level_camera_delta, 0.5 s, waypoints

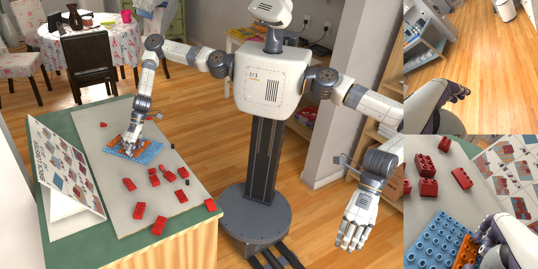R -301 867 1071, -1 100 -1, -43 -1 -90, 21, tips 16 22 105, 17 72 106, 7 44 74, -10 41 66, -22 39 59. L 418 760 571, 0 100 0, 58 0 82, 96, tips 15 12 123, 21 -106 124, 4 -106 125, -13 -107 122, -28 -104 102. Base. Camera 888, 0 58 81, 100 1 0

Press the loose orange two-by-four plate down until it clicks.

R500526500504499498493t502505500i501495499m500500497r500500497l501500497 L498501499500500500500 B500500500
